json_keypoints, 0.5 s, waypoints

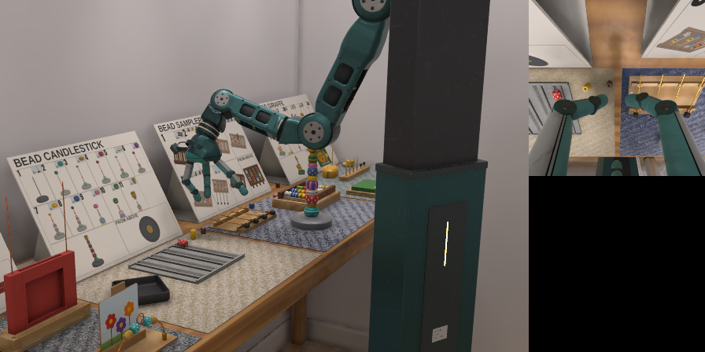R 390 291 102, -6 -4 -100, -1 -100 4, 92, tips 0 -24 152, 20 12 152, -100 58 134. Base. Camera -1174 1095 560, 83 -52 -23, -53 -85 1
{"arm": {"points": [396.5, 295.9, 221.8, 390.6, 347.1, 99.8, 389.2, 235.3, 104.3], "thumb": [0.0, -23.9, 152.2], "index": [20.5, 11.8, 152.2], "middle": [-99.7, 57.5, 133.7]}, "base": [0.0, 0.0, 0.000]}

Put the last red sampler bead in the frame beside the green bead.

{"arm": {"points": [292.6, 403.9, 174.6, 286.6, 455.5, 52.9, 285.2, 344.0, 56.8], "thumb": [0.0, -24.1, 152.3], "index": [20.8, 11.4, 152.2], "middle": [-99.8, 57.8, 133.5]}, "base": [0.2, 0.0, 0.000]}
